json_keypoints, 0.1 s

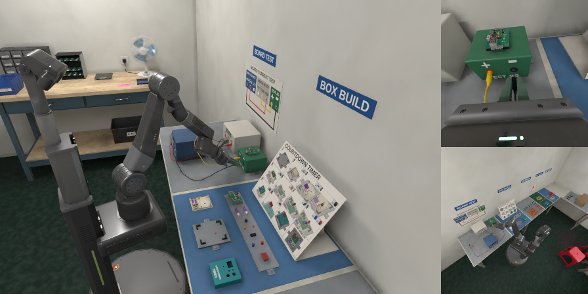R 618 -23 902, 78 -21 -59, -26 -97 0, 10. Base. Camera -101 -1027 1715, 45 74 -50, 86 -52 1
{"arm": {"points": [523.6, 2.1, 972.0, 621.4, -8.1, 901.6, 613.6, -37.5, 901.6]}, "base": [0.0, 0.0, 0.000]}

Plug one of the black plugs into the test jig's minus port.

{"arm": {"points": [526.9, 1.0, 972.2, 623.4, -14.3, 901.9, 618.3, -33.6, 901.9]}, "base": [0.1, 0.0, 0.000]}
